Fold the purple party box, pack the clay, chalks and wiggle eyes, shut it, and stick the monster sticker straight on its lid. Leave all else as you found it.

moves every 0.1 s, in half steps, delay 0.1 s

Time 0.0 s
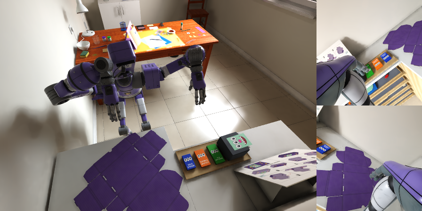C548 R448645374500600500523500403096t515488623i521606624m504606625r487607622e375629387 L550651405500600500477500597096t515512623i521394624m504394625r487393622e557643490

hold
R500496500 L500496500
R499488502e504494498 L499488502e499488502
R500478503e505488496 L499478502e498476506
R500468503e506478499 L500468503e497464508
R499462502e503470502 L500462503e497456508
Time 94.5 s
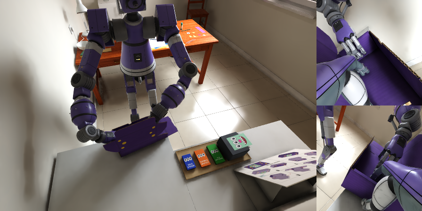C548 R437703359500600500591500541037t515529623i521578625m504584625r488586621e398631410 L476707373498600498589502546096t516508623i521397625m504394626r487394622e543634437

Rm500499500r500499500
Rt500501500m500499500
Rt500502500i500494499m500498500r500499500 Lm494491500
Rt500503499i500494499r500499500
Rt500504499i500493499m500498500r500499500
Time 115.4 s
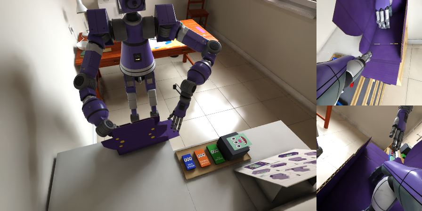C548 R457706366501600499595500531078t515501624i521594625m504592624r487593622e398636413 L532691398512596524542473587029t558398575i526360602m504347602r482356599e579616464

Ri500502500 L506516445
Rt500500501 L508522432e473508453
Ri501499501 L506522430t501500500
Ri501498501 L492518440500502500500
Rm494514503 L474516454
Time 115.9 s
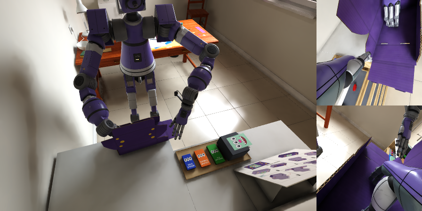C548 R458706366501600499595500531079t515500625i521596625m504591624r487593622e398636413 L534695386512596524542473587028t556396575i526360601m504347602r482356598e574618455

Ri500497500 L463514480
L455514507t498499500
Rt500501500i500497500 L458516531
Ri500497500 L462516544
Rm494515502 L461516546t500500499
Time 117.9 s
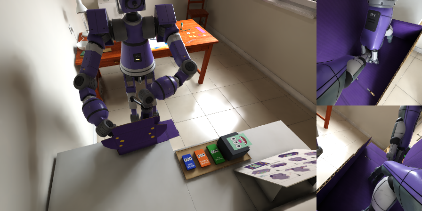C548 R457706366501600499595499531078t515501624i522594626m504593625r487593622e399636413 L480693387502590543503457590030t557398576i526359600m505347602r482356598e541628432

Ri499497500 L536498539493536502500t499498498
Rm495514502 L542494544494536501500
L550478529497528500500t499500500i500499499m499499499
Ri498498500m496513502 L559464518500522500500m499500500
Rm497513502 L565454510502518501500e558460525
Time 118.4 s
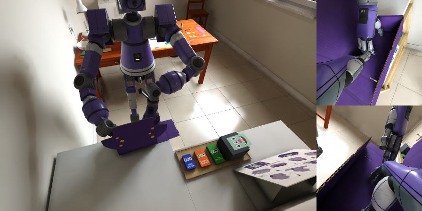C548 R458706366501600499595500531078t515500625i522593626m502593625r487593622e399636413 L490689395512592536526462589028t556396574i527360601m505346601r482356598e555626439

L568452505502516501500i500499498e554456527
Rm498513502 L546470502i500498497
Rt499501500 L517490497503502500500i500499499
Rm498513502 Li500500499
Ri499499500 Li500497496
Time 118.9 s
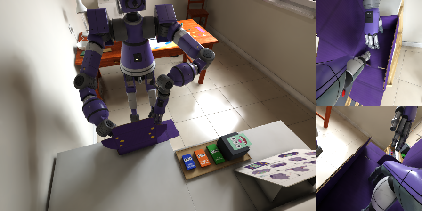C548 R458706366501600499595500531078t516500625i521593625m503593625r487593622e399636413 L503679398515593535536462585028t555396574i527360601m504346602r482356598e566618445

Rm498513502 Li500498497
Rt498501499 Li500497497
Rm498512502 L502504494
L501506496
L501508496
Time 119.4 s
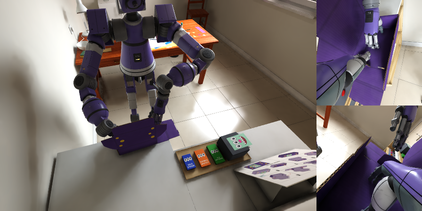C548 R457706366501600499595499531078t516500624i521593625m503594625r487593622e398636413 L503679398515592535536462585030t555396574i527356597m504346602r482356598e565618444

Rm499511502 Li500500499
Rm499511503
Rt497501501 Li500500499
L506502505500502500500
Rm498510503 L521504543500504500500i500500501
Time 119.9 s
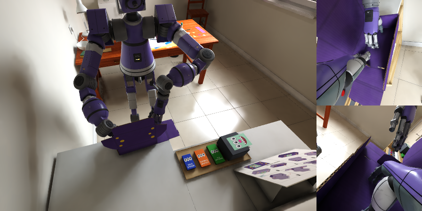C548 R457706366501600499595499530079t516500624i521593625m504594625r487593622e398636414 L502680398515592535536462585030t555396574i527356596m504346602r482356598e565618444

L534506579502506501500
Rt496501500 L530506594502506501500
Ri500500501 L513508594502506501500
L490512587i500499499
Rt495502500 L475518581e506514519
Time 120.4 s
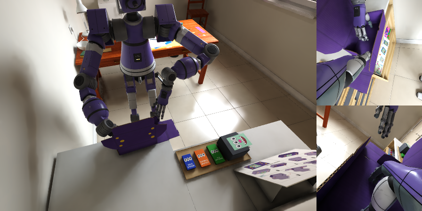C548 R458706366501600499595499530078t516500625i520592626m504593625r487593622e398636414 L508681419516593534540462583030t555396574i527356597m504346602r482356598e576618458

Rt497501500i500501500m499505502 L470532555i500499498e492524501
Rt499505501i500499500m500499501 L473544527e482532494
Rt500510501i501496500m500497500 L481548499e479528492
Rt499511500m500497500 L492544474i500499498
L506530452500500500500i500499498
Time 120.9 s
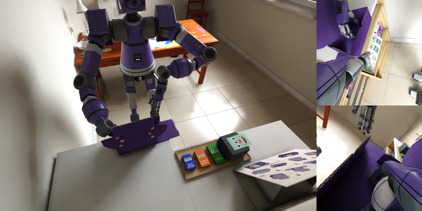C548 R458706366501600499595499530078t516500625i521592626m505593625r487593622e398636413 L501690432517592534540462583030t555396574i527357598m504346602r482356598e574624460

L516516437i500498497
Rt499509501 L519506430501500498500i500498497
Rt499506501i500497501m499498501 L516502425504500498500r499499499
Rt499504500i500498500m499499501 L506500425507498498500m499499499
Rt499503500i500499500 L493498432508496496500
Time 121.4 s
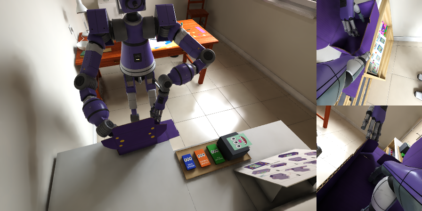C548 R458706366500600499595500530076t516501625i521592625m505593624r487593622e399635413 L504694417518591536540460582028t555396574i526359600m505348604r482356598e570624455

Rt499502500m499500501 L471496444508494496500m499498498e457498446
Rt499502500i500500501 L452494457511492495500
L442492477512488494500
Rt499501500 L439490495512486494500i502496494m500501500
Ri500501500 L445488507514486495500i502496494
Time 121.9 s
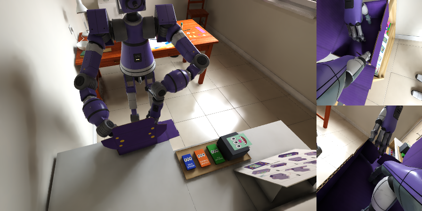C548 R458706366500600500595500530076t516501624i521592625m505593624r487593622e399636413 L495692405519587546532450580028t555396574i525360601m504346601r482355597e557625440

L451488513515486496500i503495493
L458492516515488496500i503496494
L471494513512492497500i502497494
L505494494499502502500i502497494
L537490477486512505500i503497494
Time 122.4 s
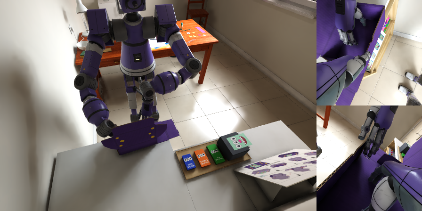C548 R458706366500600499595500530077t516501624i521592625m505592624r487593622e399636413 L483688409516579559520439577029t555396574i526357598m504347602r482355597e547627434

Rt499500500 L548480476484514505500i502496493
L547470483484512505500i501496493
L546468499485508507500i500497495e555472530
L549476514484504505500i499499498
L560498534480500507500i499500499
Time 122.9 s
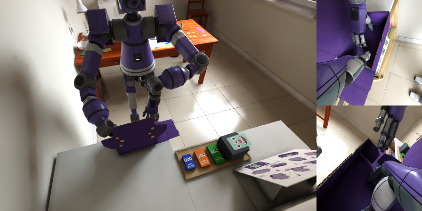C548 R458706366500600499595500530077t516501624i521592625m505593624r487593622e399636413 L494682406517588545530452582031t555396574i528354595m504347602r482355597e559621440

L567520551475496511500
L571530559472496511500
L563530556473496510500i500498498
L536518532485498507500
hold
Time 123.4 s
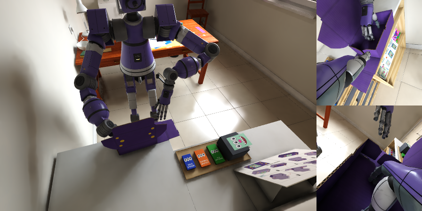C548 R458706366500600499595500530077t516500624i521592625m504592624r487593622e399636413 L511686419508597522532477592030t555396574i527356597m504347602r482355597e579619467

hold
hold
L493536522489496502500
L486570547478492506500
L481582556474490508500
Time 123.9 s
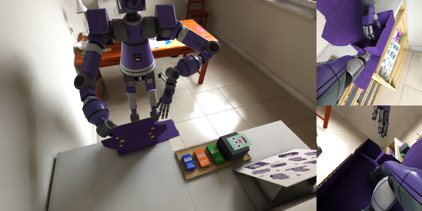C548 R458706366500600500595500530077t516500624i521592625m505592624r487593622e399635413 L512689422506598517531482593031t555396574i527355595m504347601r482355597e580620472

L484578553475492507500i500501500e490544555
L485572541481494506500e486540542
L487568528484496505500i500501501e484538533
L493558512488498503500e483532520
L496554502
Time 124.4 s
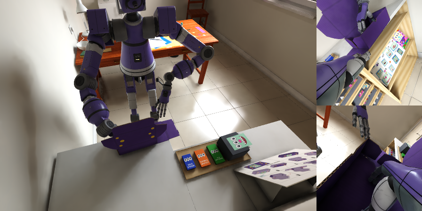C548 R458706366500600499595500530077t516500624i521592625m504592624r487593622e399636413 L507709434500600496525504597030t555396574i527356595m504347601r482355597e578632486

L501542486497500500500i500501501
L503532475
L506518462
L507508453
L509504450
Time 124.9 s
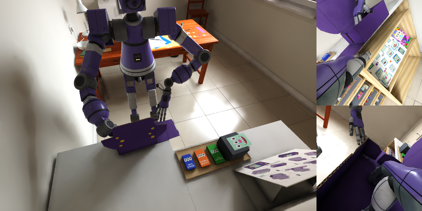C548 R458706366500600499595500530077t516500624i521592625m504592624r487593622e399636413 L507720430499600493524507597029t555396574i527357597m504347601r482355597e574637485

L509498450500498497500
L506480465494498478500m500501502e490504473
L504462481489496457500e480516470
L501462488486496445500e467530471
L503470492485496442500m499497497e454542471
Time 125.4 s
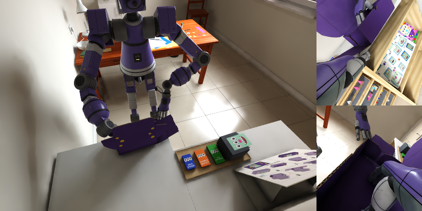C548 R458706366500600499595500530077t516500624i520592625m504592624r487593622e399636413 L509717421511599489524508597029t555396574i527357597m505349604r482355598e571639478

L504474491486494445500m500497496e450542471
L507478488487492453500
L505474479489488475500m500497497
L503470475489484502500
L497464473489482529500
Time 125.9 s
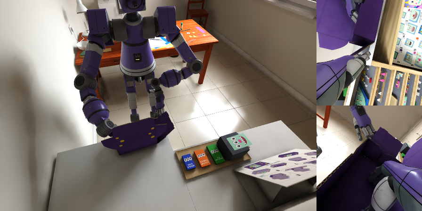C548 R458706366500600499595500530077t516501624i520592625m504592624r487593622e399636413 L512708418555581480520510597030t555396574i527357597m505346602r482355598e561648471

L491462476488482546500m499501501
L482464477486484549500m500502502e522484514
L473466475482486549500i500499499e515490513
L469470475480486547500m500501500e508498516
L468474479482488544500i500499499m500501500e504504515
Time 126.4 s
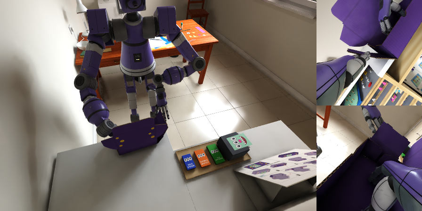C548 R458706366500600499595500530077t516500624i521592625m504592624r487593622e399635413 L507698412524594475497527596028t555396574i527357597m504349605r482355598e565645475

L479484485488492526500i500499499m500497496e501504508
L493496492496498509500
hold
hold
hold
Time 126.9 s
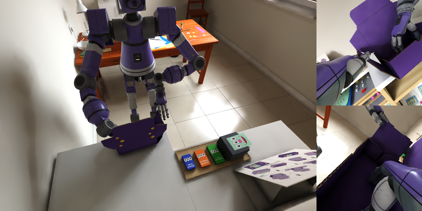C548 R458706366500600499595500530077t516500624i521592625m504592624r487593622e399636413 L502694409506594467485534593028t555396574i526356596m504350607r482355598e565645477

hold
Li501500500
L500502497
hold
Li502500500
L498502496
hold
Lt503502501i500502503
Lt519519511i498510511m500502501r500502502
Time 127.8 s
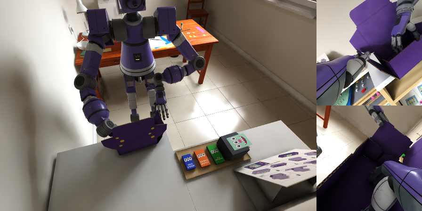C548 R458706366500600499595500530077t516500624i521592625m504592624r487593622e399636413 L502694409506594467485534593028t555396574i527356596m504350606r482355598e565645477

Lt522547530i497519518m500518512r502511510
Lt501575544i496527521m500534517r504521517
Lt457590541i497527517m500537514r504526518
Lt445572523m500522506r503520512
Lt454543505i499513506m500511502r502516507
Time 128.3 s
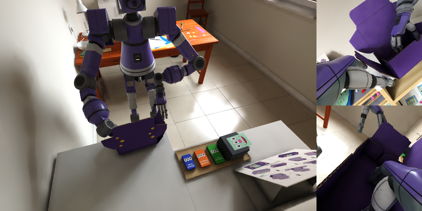C548 R458706366500600499595500530077t516500624i521592625m504592624r487593622e399636413 L502694409506594467485534593080t551482624i522387621m504387625r486379616e565645477

Lt478520497i499508503r501511504
Lt489508498
L519502491496512499500t495494500i500505501m500507500r500509501
L552500483489534502500t497490501i501508501m500512500r500512500
L570498479485550504500t499486501i501511500m500511500r500512500
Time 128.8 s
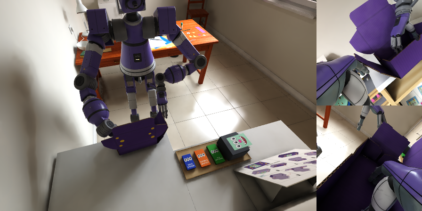C548 R458706366500600499595500530077t516501624i521592625m504592624r487593622e399636413 L504694408504593464492536593094t515507624i521400626m504397626r488396622e567643478

L573496479483554503500t500488500i500510499m500511499r500512500
L551494478485548504500t500489500i500509499m500511500r500512500
L522488474486542505500t500495500i500509500m500512500r500511500
L497484470486536505500t500495500i500505500m500505500r500505500
L481480469488532506500i500503500m500505500r500504500
